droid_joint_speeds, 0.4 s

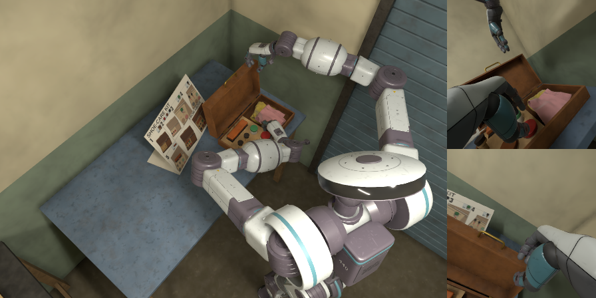R joints 95 44 -84 81 71 -51 22, 884 -218 335, 9 4 -99, 94 33 10, 30, tips 21 33 153, 30 83 155, 6 84 155. L joints 80 10 -110 101 1 -89 113, 638 -182 101, 47 -6 -88, -88 -4 -47, 30, tips 21 -33 153, 30 -83 155, 6 -83 155. Torso joints 553. Base. Camera -144 510 1608, 46 -25 -85, -48 -88 0

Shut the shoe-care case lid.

[0.00, -0.23, 0.00, 0.01, -0.19, 0.06, 0.20, 0.74, 0.000, 0.000, 0.000, 0.000, 0.000, 0.000, 0.000, 0.000, 0.000, -0.07, 0.15, -0.48, 0.35, -0.81, -0.21, 0.18, 0.75, 0.000, 0.000, 0.000, 0.000, 0.000, 0.000, 0.000, 0.000, 0.000, -0.001, 0.000, 0.000, 0.000]
